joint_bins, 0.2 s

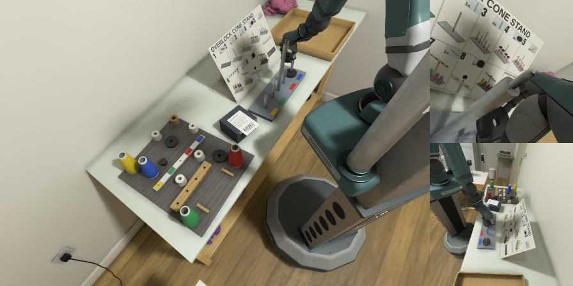R joints 0 25 132 -14 -1, 525 14 974, 0 -1 -100, 100 1 0, 54, tips 15 10 124, 21 81 126, 4 79 126. Torso joints 719. Base. Camera -209 528 1636, 54 -9 -83, -33 -94 -11

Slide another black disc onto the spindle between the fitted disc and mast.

128 147 126 112 128 105 128 128 128 128 128 128 128 128 128 128 128 128 128
